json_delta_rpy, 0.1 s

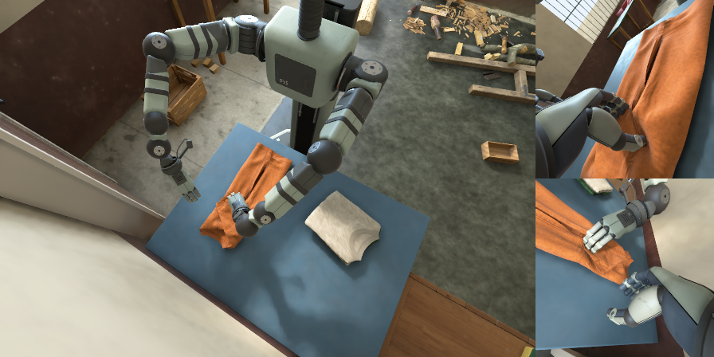R 590 -142 917, 0 0 -100, 47 88 0, 36, tips 13 15 104, 18 63 106, 3 64 105, -11 64 102. L 541 19 850, -6 -9 -99, 51 86 -10, 51, tips 13 -5 104, 18 -69 105, 3 -69 105, -10 -70 102. Base. Camera 690 267 1748, -30 -23 -93, -51 86 -5

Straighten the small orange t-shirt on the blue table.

{"left": {"position": {"x": -0.8, "y": -0.9, "z": -0.1}, "grip": 0.75, "thumb": {"thumb_x": -0.1, "thumb_y": -1.8, "thumb_z": 1.1}, "middle": {"middle_x": 0.0, "middle_y": 2.4, "middle_z": 0.0}, "ring": {"ring_x": 0.0, "ring_y": 1.3, "ring_z": 0.0}}}
